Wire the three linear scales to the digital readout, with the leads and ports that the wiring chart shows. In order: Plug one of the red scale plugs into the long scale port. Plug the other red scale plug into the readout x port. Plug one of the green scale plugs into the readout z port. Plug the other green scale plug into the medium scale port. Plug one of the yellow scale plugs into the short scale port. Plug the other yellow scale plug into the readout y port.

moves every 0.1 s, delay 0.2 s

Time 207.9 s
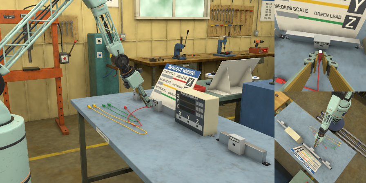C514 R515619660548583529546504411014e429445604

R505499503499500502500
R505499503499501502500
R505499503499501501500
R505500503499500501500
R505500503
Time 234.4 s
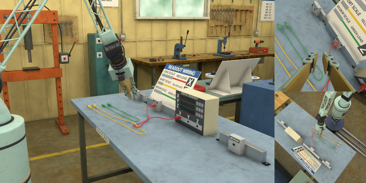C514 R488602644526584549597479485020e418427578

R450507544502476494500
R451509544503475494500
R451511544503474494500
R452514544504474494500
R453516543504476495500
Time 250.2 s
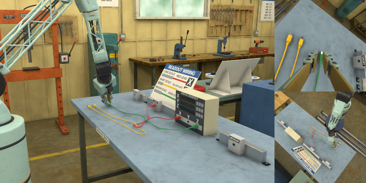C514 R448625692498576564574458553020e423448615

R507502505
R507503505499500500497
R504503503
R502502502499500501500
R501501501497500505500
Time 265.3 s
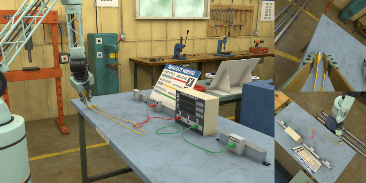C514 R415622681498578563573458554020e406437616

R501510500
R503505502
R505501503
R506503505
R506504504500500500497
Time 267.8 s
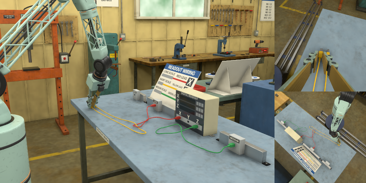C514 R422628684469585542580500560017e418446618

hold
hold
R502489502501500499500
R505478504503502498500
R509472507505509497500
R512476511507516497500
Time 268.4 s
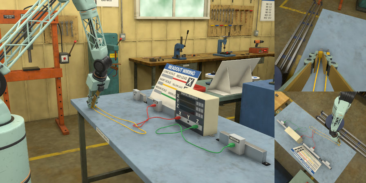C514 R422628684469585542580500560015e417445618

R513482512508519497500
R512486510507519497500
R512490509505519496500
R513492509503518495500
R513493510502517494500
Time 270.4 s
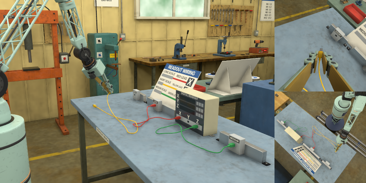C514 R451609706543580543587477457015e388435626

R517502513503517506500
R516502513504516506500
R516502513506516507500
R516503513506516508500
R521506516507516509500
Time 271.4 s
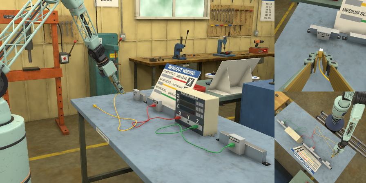C514 R470614721542586529551504414015e397447636

R513506508
R510501506
R508499504
R505499503
R503500502
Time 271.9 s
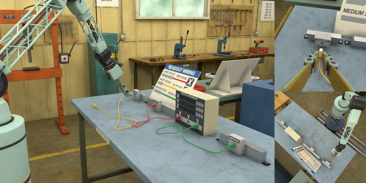C514 R479620727543585530549506413015e403455641

hold
hold
hold
hold
R501500500
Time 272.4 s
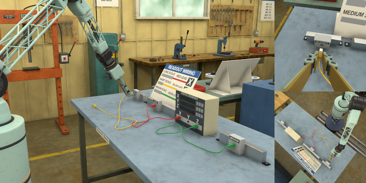C514 R481620728543585531549506413015e403456641

R503500502499501501500
R505500503
R505501503
R506499503
R506499503
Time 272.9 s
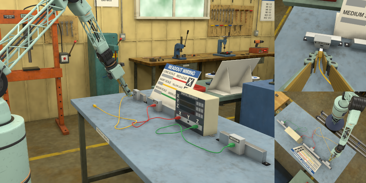C514 R482620729543586529548506413015e404456642

R506499503
R506499503
R506499503
R506500503
R505500503
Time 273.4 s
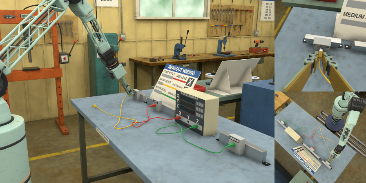C514 R484620730543586529548506413015e405458642

R506499503
R506500503501500500500
R507501503
R508501504
R509500505
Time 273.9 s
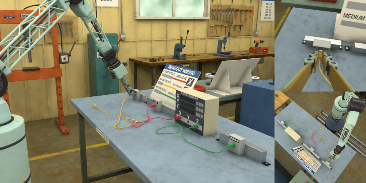C514 R486620731542586529548506413014e406459642

hold
R506501503
R505501503
R503500502
hold
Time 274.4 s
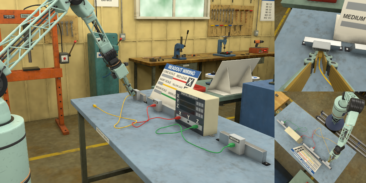C514 R487620731542586530548507413015e407459642

hold
R503500501
R501500501
R500500500500500499510
R500500500499500500509
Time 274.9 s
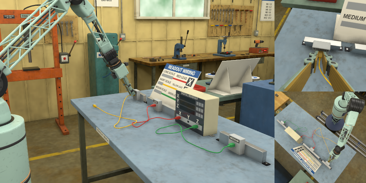C514 R487620731542586530548507413014e407459642

hold
hold
hold
hold
R499499500
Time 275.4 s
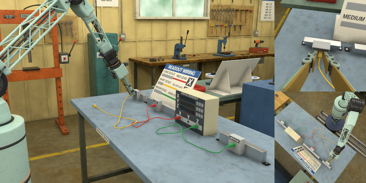C514 R487620731543586529548506412024e407459642

R497494498
R494487496500500500496
R490481493500499500500
R486478490499497499500
R479478485495491495500
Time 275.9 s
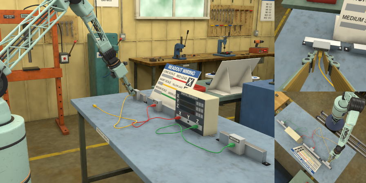C514 R487618731543586529548506412024e406457641

R474479482490485491500
R473485481488482488500
R476490484488482487500
R478495484488482488500
R478496484489481488500
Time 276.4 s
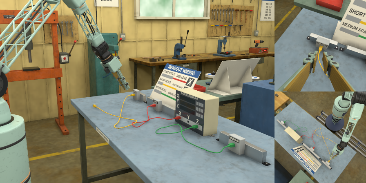C514 R477607724546584530561495421020e396445635

R478497484490481489500
R477497483491481490500
R475498483491481491500
R476499483492480491500
R476501483493480493500
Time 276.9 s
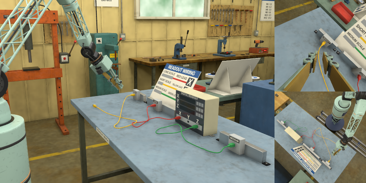C514 R464604715553578533581465452020e388439632

R476502482494480494500
R476502482495481495500
R476502482496481497500
R476504483497480498500
R476504483498480500500
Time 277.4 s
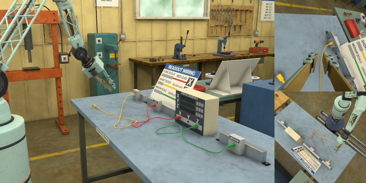C514 R452604706551574544585449487020e385434627

R477505484499480501500
R478505484500481502500
R478507485500481503500
R478507485500481504500
R480508486500480506500
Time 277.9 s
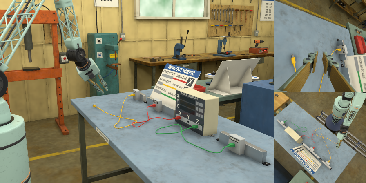C514 R440606698536574556583446517020e389431620

R480510486501480507500
R479513485500482507500
R478516484500483508500
R483517487499488507500
R491517491498494505500
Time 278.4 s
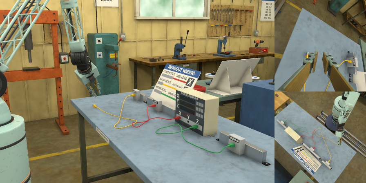C514 R428610690512576564576452543020e399432613

R495512496498498503500
R499506499
hold
hold
R501510500
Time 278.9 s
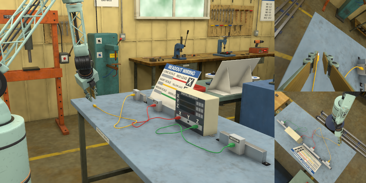C514 R423616686500577563574457552020e406436614

R501519501500499501500
R501523501
R500519500
R499513499
R501511501
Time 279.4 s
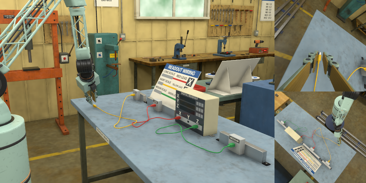C514 R423623687498578563574459553020e410441618

R503505502
R505502503
R507502505
R506504505500500500497
R505504503
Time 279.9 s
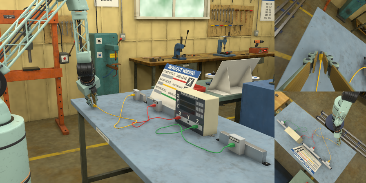C514 R424626687499577563574458553020e413444620

R502502502499500501500
R501500502496500505500
R502499503494500509500
R504499502493500511500
R505499502492500511500
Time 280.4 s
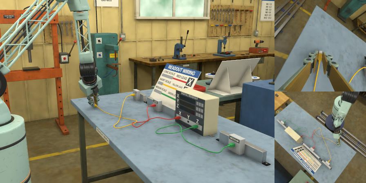C514 R426627689498578563574459553017e414445621

R504499502492500511500
R504500503492500510500
R505501502492500511500
R505501501492500511500
R506502499492500511500
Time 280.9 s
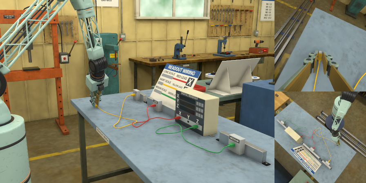C514 R428627690483584552580481557017e415445619

R504503497495500507500
R504504496
R501502497500500501500
hold
hold
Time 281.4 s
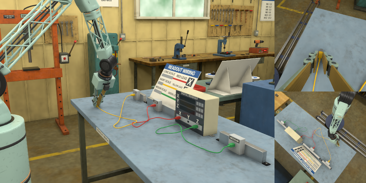C514 R430628690469585542581500558017e420449619

hold
R500500500500500500483
hold
hold
hold
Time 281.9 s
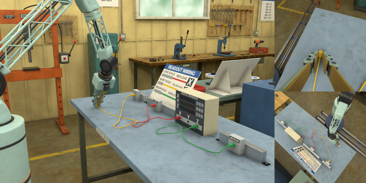C514 R431628689469585542581501558017e421449619

hold
hold
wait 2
R503489498
R507478493
R516470483500504500500
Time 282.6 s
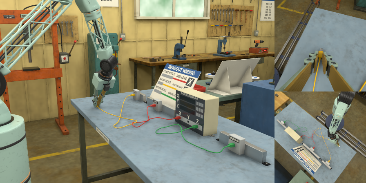C514 R431628689469585542581501558015e421449619

R525470474500510501500
R534472464500517502500
R540476459499522502500
R542482456499525501500
R543486455498525501500
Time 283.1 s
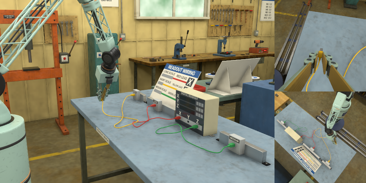C514 R442613677476585548590501543015e419439605

R544488455498524501500
R545491455498523501500
R545493455498522501500
R545494454498522500500
R546497455499522500500
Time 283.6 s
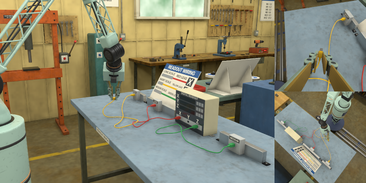C514 R465607655495584553600505502015e421431585

R546497455499521500500
R547498455499521500500
R547499455499521500500
R548500455499521500500
R548501455499521500500
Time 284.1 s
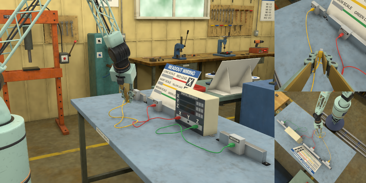C514 R488605632512584552594508466015e425429570

R547502456499522500500
R548504457499523499500
R548505457499523499500
R549507457499523500500
R550507458499521500500
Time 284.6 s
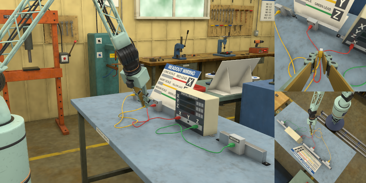C514 R512606609528584545575510434015e431431559

R551510459499519499500
R551513461499513498500
R550515464499509498500
R544518472
R537519481
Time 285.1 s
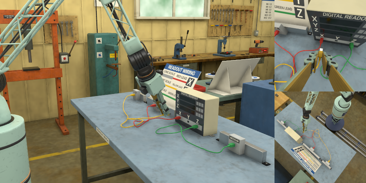C514 R537611588539585536553512416015e441438551

R526517491
R517514497
R511507503
R509503505
R507500504
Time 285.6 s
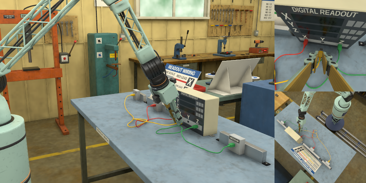C514 R551620581540585534550511414015e452448546

R505499502
R503500501
R501500501
hold
hold
